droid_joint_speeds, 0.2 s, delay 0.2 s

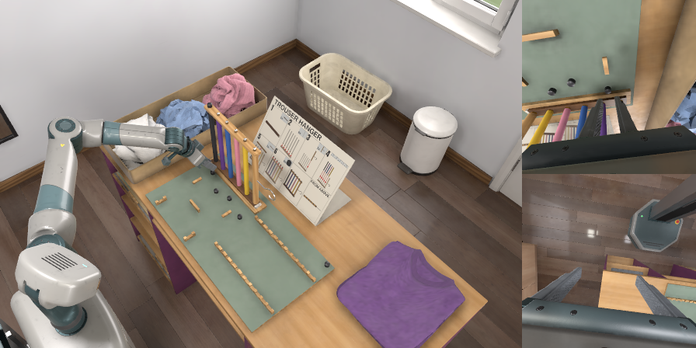R joints 31 109 -8 125 -63 99 -150, 332 -505 313, 0 0 -100, 0 100 0, 128. L joints 98 65 -113 97 73 -50 40, 700 475 71, 49 -1 -87, 0 100 -1, 28. Torso joints 657. Base. Camera 143 -552 1442, 39 49 -78, 79 -62 0

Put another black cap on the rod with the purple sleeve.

[-0.01, 0.00, 0.01, 0.00, 0.00, 0.00, 0.00, 0.00, 0.00, 0.00, 0.00, 0.00, 0.00, 0.00, 0.00, 0.78, 0.000, 0.000, 0.000, 0.00]
